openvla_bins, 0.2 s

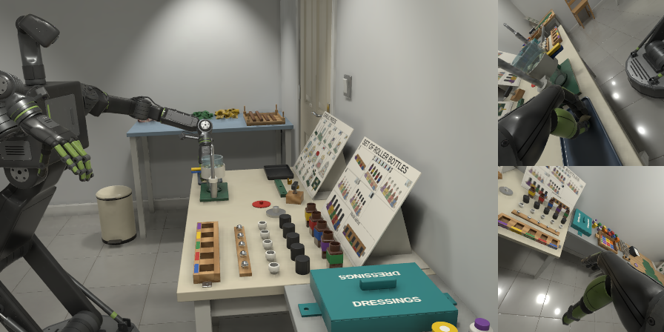R -420 16 1024, 3 96 28, 98 3 -18, 96, tips 15 -12 123, 21 106 124, 4 106 125, -13 107 122, -28 104 102. L -192 51 1937, 3 96 29, -11 -28 95, 9, tips 15 -35 125, 24 -59 125, 7 -59 126, -10 -40 66, -22 -39 60. Base. Camera 597, -3 -96 -28

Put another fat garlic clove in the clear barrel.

128 128 128 128 128 128 255 128 128 128 128 128 128 128 128 128 128 128 128 128 128 128 128 128 128 128 128 128 20 128 131 127 128 130 128 127 125 128 128 128 128 128 128 128 128 128 128
